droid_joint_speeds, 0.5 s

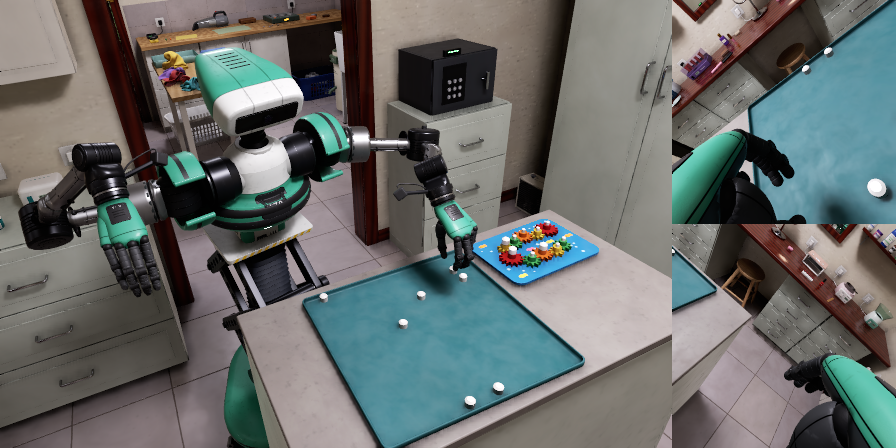R joints 105 100 -51 126 -84 95 -149, 359 -381 1148, 0 -1 -100, 100 -8 0, 96, tips 15 -12 123, 21 106 124, 4 106 125, -13 107 122, -28 104 102. L joints 75 69 -57 117 63 -74 39, 531 251 968, 1 1 -100, -99 11 -1, 37, tips 15 -21 124, 23 -73 126, 6 -72 126, -10 -41 66, -21 -39 59. Torso joints 212. Base. Camera 1177 -467 1665, -72 45 -52, 57 82 -7

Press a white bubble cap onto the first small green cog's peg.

[0.00, 0.00, 0.00, 0.00, 0.00, 0.00, 0.00, 0.00, 0.000, 0.000, 0.000, 0.000, 0.000, 0.000, 0.000, 0.000, 0.000, 0.000, 0.000, 0.000, 0.000, 0.000, 0.000, -0.16, -0.19, -0.12, 0.14, -0.25, 0.08, 0.11, 0.62, 0.000, 0.000, 0.000, 0.000, 0.000, 0.000, 0.000, 0.000, 0.000, 0.000, 0.002, 0.001, 0.000, 0.000, 0.000, 0.000, 0.000, 0.000, 0.000]
